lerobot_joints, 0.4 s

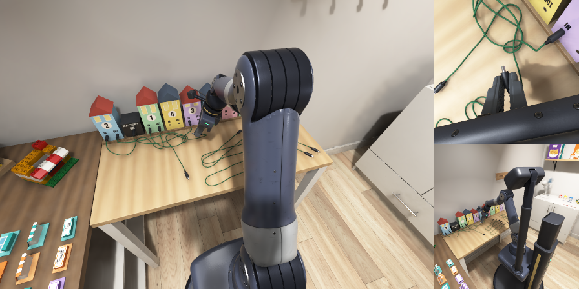R joints 5 34 82 29 61 -88, 558 50 75, 14 41 -90, 94 -34 -1, 11. Torso joints 326. Base. Head -16 48. Camera 17 131 600, 64 -19 -74, -28 -96 0
{"j1.pos": 5.0, "j2.pos": 33.9, "j3.pos": 82.0, "j4.pos": 28.6, "j5.pos": 60.6, "j6.pos": -88.3, "grip.pos": 10, "t1.pos": 326.2, "forward.pos": 0.0, "left.pos": 0.0, "turn_left.pos": 0.0, "pan.pos": -16.4, "tilt.pos": 47.8}

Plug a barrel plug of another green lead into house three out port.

{"j1.pos": 1.4, "j2.pos": 32.2, "j3.pos": 84.1, "j4.pos": 18.8, "j5.pos": 43.0, "j6.pos": -41.3, "grip.pos": 0, "t1.pos": 326.2, "forward.pos": 0.0, "left.pos": 0.0, "turn_left.pos": 0.0, "pan.pos": -16.4, "tilt.pos": 47.8}
